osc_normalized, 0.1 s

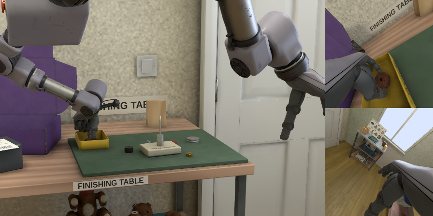R 487 -386 271, 0 0 -100, 100 0 0, 96, tips 15 -12 123, 26 105 124, 5 106 125, -16 106 122, -40 102 103. L 177 560 34, -1 3 -100, 18 -98 -3, 26, tips 15 -17 124, 23 -72 126, 5 -45 62, -12 -43 56, -28 -40 51. Base. Camera -78 -1260 524, 27 94 -20, 96 -28 0

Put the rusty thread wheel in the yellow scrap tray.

[0.000, 0.000, 0.000, 0.000, 0.000, 0.000, -1.00, 0.000, 0.000, 0.000, 0.000, 0.000, 0.000, 0.000, 0.000, 0.000, 0.000, 0.000, 0.000, 0.000, 0.000, 0.000, 0.000, 0.000, 0.000, 0.000, 0.000, 0.000, 0.77, -0.007, 0.038, 0.012, -0.002, -0.036, 0.010, 0.000, 0.000, 0.000, 0.000, 0.000, 0.000, 0.000, 0.000, 0.000, 0.000, 0.000, 0.000]
